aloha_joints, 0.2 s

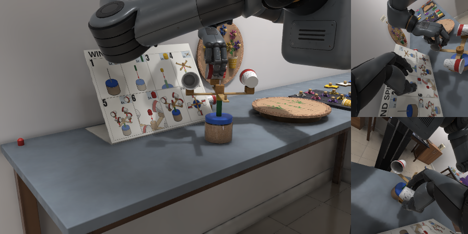R joints 67 32 -55 94 112 -97 -80, 452 27 200, -1 1 -100, -91 42 2, 36, tips 17 21 123, 26 74 124, 6 74 124, -13 41 60. L joints 32 61 -10 115 90 -84 -19, 540 220 290, 1 0 -100, -44 90 0, 33, tips 17 -22 123, 26 -72 124, 6 -72 124, -13 -41 67. Torso joints 669. Base. Camera -357 727 360, 80 -54 -28, -56 -83 -1
[0.560, 1.067, -0.182, 2.007, 1.576, -1.468, -0.338, 0.35, 0.017, -0.022, 0.123, 0.026, -0.072, 0.124, 0.006, -0.072, 0.124, -0.013, -0.041, 0.067, 1.162, 0.552, -0.953, 1.634, 1.947, -1.699, -1.394, 0.38, 0.017, 0.021, 0.123, 0.026, 0.074, 0.124, 0.006, 0.074, 0.124, -0.013, 0.041, 0.060, 0.669, 0.000, 0.000, 0.000]

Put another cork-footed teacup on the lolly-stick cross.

[0.561, 1.066, -0.182, 2.007, 1.576, -1.468, -0.338, 0.35, 0.017, -0.022, 0.123, 0.026, -0.072, 0.125, 0.006, -0.072, 0.124, -0.013, -0.041, 0.067, 1.158, 0.551, -0.956, 1.631, 1.942, -1.696, -1.399, 0.22, 0.017, 0.025, 0.123, 0.026, 0.072, 0.124, 0.006, 0.073, 0.124, -0.013, 0.041, 0.060, 0.669, 0.000, 0.000, 0.000]
